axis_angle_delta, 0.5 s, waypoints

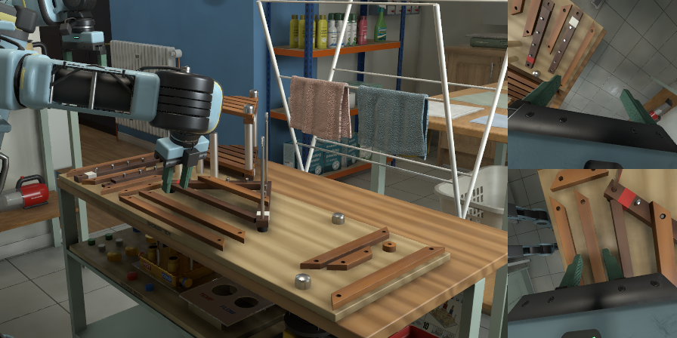R 451 -105 76, -6 33 -94, 99 17 0, 38. L 408 368 273, 0 1 -100, -50 87 0, 110. Base. Camera -92 -1309 510, 51 81 -29, 85 -53 0

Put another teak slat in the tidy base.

right position: 0.1 0.1 -4.6; rotation: -0.29 0.95 0.14 0.2
left position: 0.0 0.0 0.0
